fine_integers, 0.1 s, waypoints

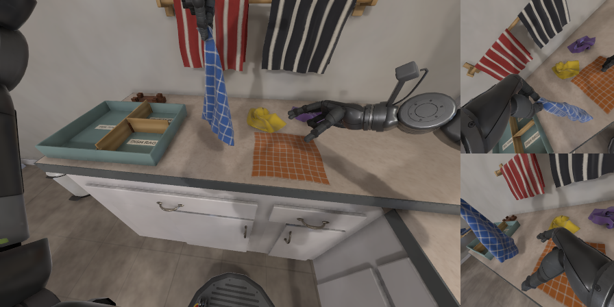R 480 -130 185, -17 85 -50, 98 19 0, 96, tips 15 -12 123, 23 106 124, 7 106 125, -10 40 66, -22 39 59. L 504 121 386, 0 0 -100, -99 16 0, 0, tips 14 -40 125, 17 -53 126, 6 -45 63, -10 -43 56, -22 -42 51. Base. Head 8 42. Camera 93 10 427, 71 10 -70, 14 -99 -1
47989,-13023,18527,-14022,-16997,-8085,9600,1477,-1245,12287,2340,10567,12432,663,10587,12510,-981,3993,6562,-2165,3903,5909,50421,12137,38598,-20397,23879,-7,0,1395,-4041,12457,1691,-5259,12592,636,-4484,6286,-1011,-4343,5565,-2170,-4152,5089,0,0,0,1392,7316

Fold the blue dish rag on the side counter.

48215,-13193,18527,-14011,-17074,-8059,9600,1477,-945,12387,2341,10367,12532,663,10387,12510,-986,3971,6483,-2131,3977,5849,50053,11884,38598,-19660,24493,15,68,1752,-6328,11470,2038,-2876,11489,636,-4467,6306,-1026,-4375,5539,-2115,-4124,5117,10,-48,2,1464,7304
